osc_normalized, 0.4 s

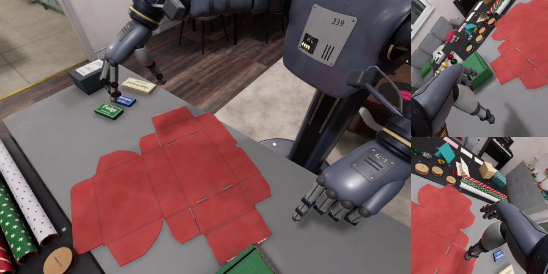R 605 -94 249, 0 0 -100, 100 0 0, 96, tips 15 -12 123, 20 106 124, 4 92 124, -13 98 122, -28 102 104. L 403 292 169, 0 1 -100, -100 0 0, 72, tips 15 12 123, 15 -106 124, 6 -43 75, -10 -40 66, -21 -39 60. Base. Camera 644 337 526, -28 -59 -75, -88 47 -5

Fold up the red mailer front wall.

[0.000, 0.000, 0.000, 0.000, 0.000, 0.000, -0.49, 0.000, 0.000, 0.000, -0.017, 0.000, -0.002, 0.015, -0.182, -0.254, 0.015, -0.257, -0.305, 0.034, -0.326, -0.275, 0.000, 0.000, 0.000, 0.000, 0.000, 0.000, -0.49, 0.000, 0.000, 0.000, 0.000, 0.000, 0.000, 0.000, 0.000, 0.000, 0.000, 0.000, 0.000, 0.000, -0.001, -0.006, 0.000, 0.000, 0.000]
